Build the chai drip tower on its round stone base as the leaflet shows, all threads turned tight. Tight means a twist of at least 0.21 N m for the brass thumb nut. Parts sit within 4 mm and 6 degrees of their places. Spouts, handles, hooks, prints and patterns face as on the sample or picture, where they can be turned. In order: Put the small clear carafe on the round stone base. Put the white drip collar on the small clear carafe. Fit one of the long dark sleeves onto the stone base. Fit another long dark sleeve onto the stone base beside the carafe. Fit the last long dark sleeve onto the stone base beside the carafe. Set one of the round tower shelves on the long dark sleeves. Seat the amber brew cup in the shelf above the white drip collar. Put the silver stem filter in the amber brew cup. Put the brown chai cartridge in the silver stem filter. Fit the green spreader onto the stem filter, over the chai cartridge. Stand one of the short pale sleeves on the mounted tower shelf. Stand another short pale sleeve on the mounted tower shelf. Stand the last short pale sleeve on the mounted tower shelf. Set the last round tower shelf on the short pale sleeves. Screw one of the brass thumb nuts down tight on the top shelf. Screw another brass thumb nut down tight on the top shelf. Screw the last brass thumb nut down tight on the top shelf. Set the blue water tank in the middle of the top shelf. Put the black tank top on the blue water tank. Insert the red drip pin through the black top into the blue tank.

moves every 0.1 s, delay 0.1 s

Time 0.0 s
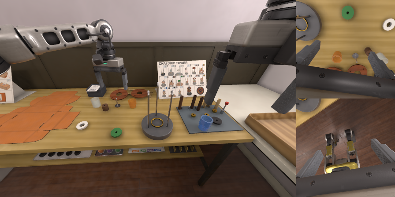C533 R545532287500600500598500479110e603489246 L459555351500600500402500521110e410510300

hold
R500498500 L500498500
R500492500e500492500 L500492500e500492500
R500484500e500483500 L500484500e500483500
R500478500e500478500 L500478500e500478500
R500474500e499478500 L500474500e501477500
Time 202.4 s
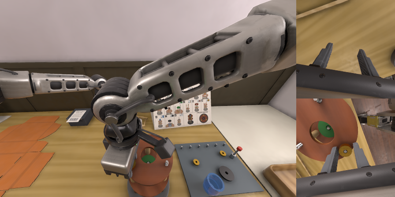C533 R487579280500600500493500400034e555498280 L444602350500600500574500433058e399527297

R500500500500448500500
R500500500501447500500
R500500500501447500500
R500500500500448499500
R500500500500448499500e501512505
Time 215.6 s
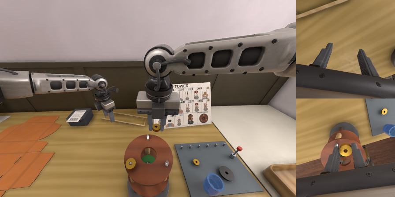C533 R504568304500600500600500497027e574506281 L444602350500600500574500433058e399527297

R486497498500494500500e487497502
R494500500e495499501
hold
R500500500
hold
R500500500
R500505500
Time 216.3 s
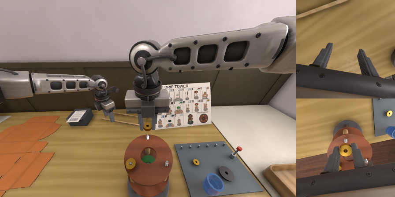C533 R499567303500600500600500504027e568505282 L444602350500600500574500433058e399527297

R500509499
R500513499501500500500
R501515499
R500513499
R500509500
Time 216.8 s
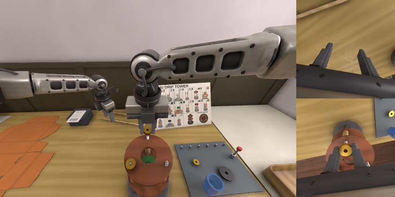C533 R499572303500600501600500504027e568507283 L444602350500600500574500433058e399527297

R500508500
R500508500
R500507500
R500505500
R500503500
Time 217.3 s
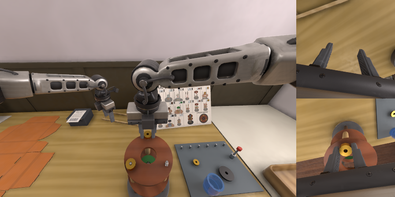C533 R499577302500600501600500504027e568510284 L444602350500600500574500433058e399527297

hold
hold
R500500500500523500490
R500500500500545501500e497489496
R500500500500553501500
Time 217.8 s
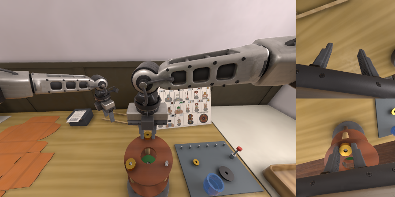C533 R499578303500600501600500490026e567509284 L444602350500600500574500433058e399527297

R500501500500554501500
R500501500500554501500e495486494
R500501500500554501500
R500501500500554500500
R500501500500553500500
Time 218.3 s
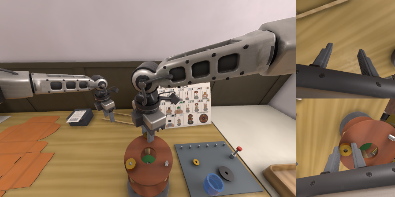C533 R499578303500600500534500406026e564501281 L444602350500600500574500433058e399527297

R500501500501553501500e491484491
R500501500501554500500
R501501499500554500500
R501501499500554500500e488484489
R500501499500554500500
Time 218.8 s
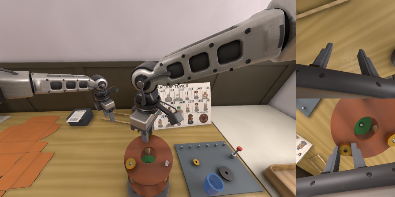C533 R499578303500600501446500416026e560494277 L444602350500600500574500433058e399527297

R500501499500554500500
R500501499500554501500
R500501499500553501500
R500501499500553500500e481486486
R500501499500554501500e484489489
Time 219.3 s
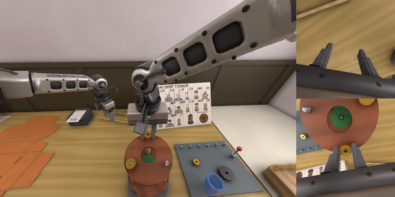C533 R499578303500600501400500502026e553486271 L444602350500600500574500433058e399527297

R500501499500554501500e493496495
R500501499500554501500e499500500
R500501499500554501500e502501502
R500501499500553501500e497499498
R500501499500553501500
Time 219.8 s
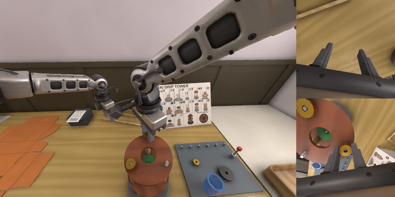C533 R499578303500600501451499587026e549483268 L444602350500600500574500433058e399527297

R500501499500550501500
R500501499500531500500
R500501499500511500500
hold
hold
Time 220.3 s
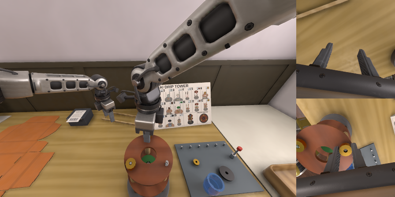C533 R499578303500600501517499598026e543480264 L444602350500600500574500433058e399527297

R500500500500500500500
hold
hold
hold
R500500499500476500510
R500501499500453499508
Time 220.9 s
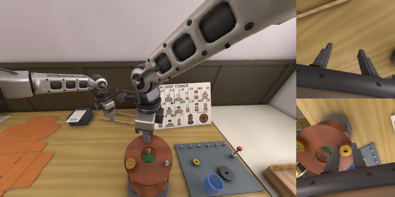C533 R499578303500600501513499599029e543480264 L444602350500600500574500433058e399527297

R500501500500447499500
R499500500500447500500
R499500500500447500500
R500500500500447499500
R500500501500447499500
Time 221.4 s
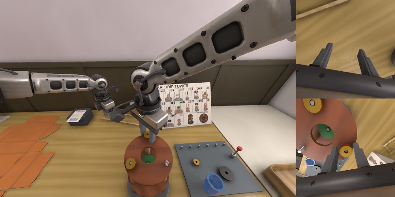C533 R499578302500600501423499564034e553486271 L444602350500600500574500433058e399527297

R500500501500447500500
R500500500500447500500
R500500500500447499500
R500500500500447499500
R500500500500447500500e509513507
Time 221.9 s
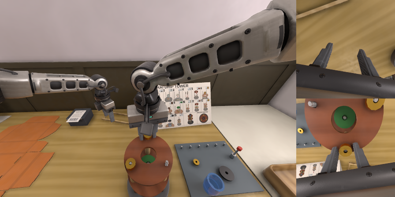C533 R499578303500600501405501468034e561495278 L444602350500600500574500433058e399527297

R500500500500447500500
R500500500500447500500
R500501500500447499500
R500501500500447499500
R500500499500447499500e504511505
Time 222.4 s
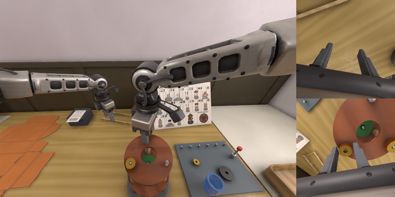C533 R499578303500600501477501403034e565503282 L444602350500600500574500433058e399527297

R500500500500447500500
R500500500500447500500
R500500500500447499500
R500500500500447499500e502508503
R500500500500447499500
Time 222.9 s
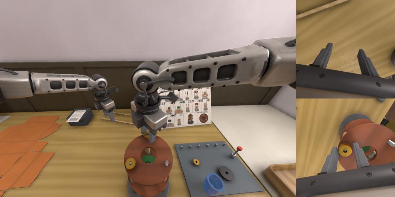C533 R499578303500600501570501429034e568510284 L444602350500600500574500433058e399527297

R500500500500447499500
R500500500500447499500
R500500500499447499500
R500500500499447500500
R500501500500447500500e501507502
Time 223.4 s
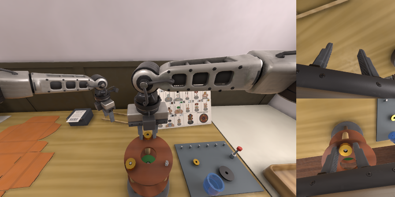C533 R499578303500600500598500521034e569516286 L444602350500600500574500433058e399527297

R500500500501447499500
R499500499500446499500
R499500500500450499500
R500500500500469500500
hold
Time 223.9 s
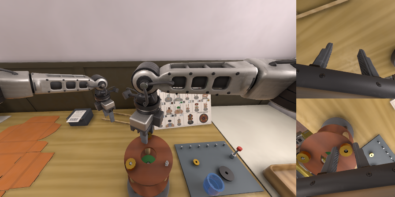C533 R499578303500600501540499592034e569520287 L444602350500600500574500433058e399527297

hold
hold
R500500501500523500483
R500500500500545500500
R500500500500552500500e500489497
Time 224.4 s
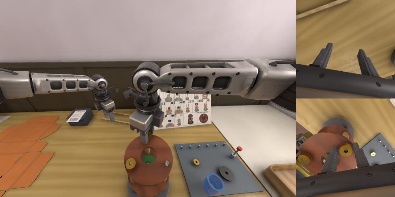C533 R499578303500600501557499582026e569520287 L444602350500600500574500433058e399527297

R500500499500553501500
R500500499500554501500
R500500499500553501500
R500500499500553501500
R500500499500553501500e497489497
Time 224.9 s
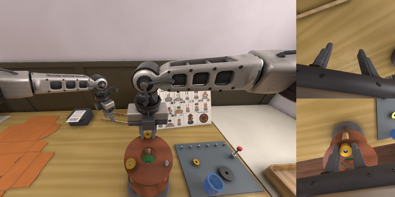C533 R499578303500600501600500496026e569515286 L444602350500600500574500433058e399527297

R500500499500553501500
R500500499500553501500
R500500499500554501500e497488496
R500500499500554501500
R500500499500553501500
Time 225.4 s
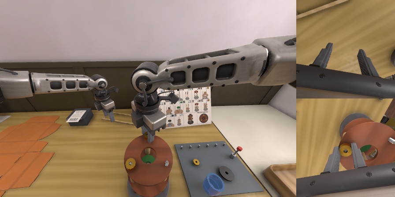C533 R499578303501600501549501413026e567509284 L444602350500600500574500433058e399527297

R500500499500553501500e496487495
R500500499500553501500
R500500499500553501500
R500500499500553501500
R500500499500554500500e492484492
